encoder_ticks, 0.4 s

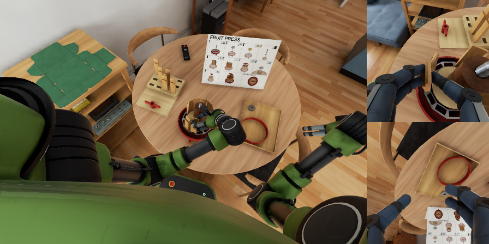R joints 30 7 125 -12 -90 -139, 491 -440 1000, 30 12 -95, -38 93 0, 55, tips 0 -36 145, 12 36 147, -12 35 147. L joints -51 5 108 126 98 7, 419 55 940, 6 70 -71, 98 -16 -8, 5, tips 0 10 144, 12 -10 145, -12 -13 146. Torso joints 635. Base. Camera 91 16 1619, 41 12 -90, 29 -96 0
2386,2130,3470,1916,1025,462,55,0,-36,145,12,36,147,-12,35,147,1472,2105,3275,3484,3165,2133,5,0,10,144,12,-10,145,-12,-13,146,635,0,0,2048

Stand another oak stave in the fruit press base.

2386,2130,3471,1916,1024,462,55,0,-37,145,12,36,147,-12,35,147,1476,2102,3263,3487,3153,2143,0,0,-11,133,12,7,137,-12,12,133,635,0,0,2048
